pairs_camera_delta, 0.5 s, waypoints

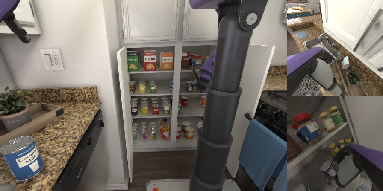R 500 -102 1428, -30 13 94, 93 -17 32, 84, tips 26 26 218, 37 137 220, 7 137 219, -22 138 213, -48 141 191. L -451 -138 423, -37 56 74, 37 -64 67, 168, tips 26 19 216, 37 -182 218, 7 -183 219, -22 -184 213, -49 -181 180. Camera 1301, -3 -92 -39

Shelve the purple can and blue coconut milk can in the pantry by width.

R: position x=-18 y=+30 z=-94 rotation rx=-7.4 ry=-2.6 rz=-4.1 grip=-1 thumb thumb_x=+0 thumb_y=+0 thumb_z=+0 index index_x=+0 index_y=+1 index_z=+0 middle middle_x=+0 middle_y=-1 middle_z=+0 ring ring_x=+0 ring_y=+0 ring_z=+0 little little_x=+0 little_y=-1 little_z=+0 | L: position x=+2 y=-1 z=+0
